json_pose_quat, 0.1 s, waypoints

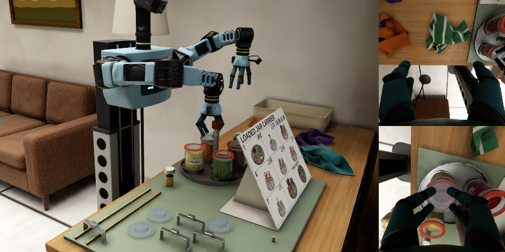R 354 59 141, 0 0 -100, 98 21 0, 19, tips 19 -18 129, 19 17 130, -19 22 131, -19 -24 131. L 363 325 309, 0 0 -100, 0 -100 0, 112, tips 19 66 131, 19 -66 131, -19 -66 131, -19 66 131. Base. Camera 973 -1160 611, -48 82 -31, 86 52 3
{"right": {"position": [0.354, 0.059, 0.141], "rotation": [0.001, 0.627, 0.779, -0.001], "gripper": 0.019, "thumb": [0.019, -0.018, 0.129], "index": [0.019, 0.017, 0.130], "middle": [-0.019, 0.022, 0.131], "ring": [-0.019, -0.024, 0.131]}, "left": {"position": [0.363, 0.325, 0.309], "rotation": [0.001, 1.000, 0.000, -0.001], "gripper": 0.112, "thumb": [0.019, 0.066, 0.131], "index": [0.019, -0.066, 0.131], "middle": [-0.019, -0.066, 0.131], "ring": [-0.019, 0.066, 0.131]}, "base": [0.000, 0.000, 0.000]}

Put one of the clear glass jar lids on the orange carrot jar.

{"right": {"position": [0.355, 0.060, 0.140], "rotation": [-0.003, 0.623, 0.782, 0.003], "gripper": 0.025, "thumb": [0.019, -0.022, 0.130], "index": [0.019, 0.021, 0.130], "middle": [-0.019, 0.024, 0.130], "ring": [-0.019, -0.025, 0.131]}}
